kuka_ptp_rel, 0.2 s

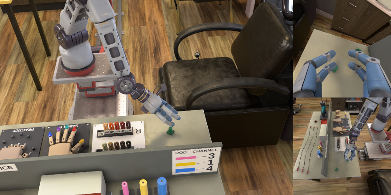R joints -34 35 122 -61 -33 86, 722 434 84, 21 71 -67, 92 9 39, 31, tips 18 -23 146, 18 24 147, -18 24 146, -18 -23 146. Torso joints 405. Camera 1620 322 1077, -72 1 -69, 6 100 -5

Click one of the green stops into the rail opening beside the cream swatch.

PTP_REL {A1 -0.74, A2 -0.35, A3 1.45, A4 7.04, A5 0.12, A6 1.67}
GRIP(31.0)
